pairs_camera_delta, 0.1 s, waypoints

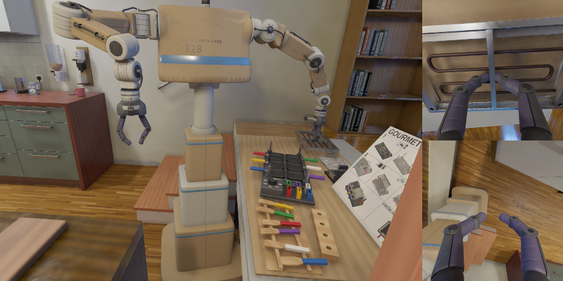R -268 1 788, -3 94 35, -97 6 -25, 23, tips 0 -20 146, 0 20 146. L 630 -10 1360, -2 93 36, 16 -35 92, 3, tips 0 10 145, 0 -10 146. Base. Camera 515, 3 -94 -35

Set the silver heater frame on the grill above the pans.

R: position x=-1 y=+0 z=+0 rotation rx=-0.4 ry=+0.0 rz=-0.3 grip=-1 thumb thumb_x=+0 thumb_y=+1 thumb_z=-1 index index_x=+0 index_y=+0 index_z=-1 | L: position x=-2 y=-21 z=-10 rotation rx=-0.3 ry=+6.6 rz=+2.8 grip=-3 thumb thumb_x=+0 thumb_y=-22 thumb_z=-12 index index_x=+0 index_y=+32 index_z=-20 | base forward=-1 left=+0 turn_left=+0.0
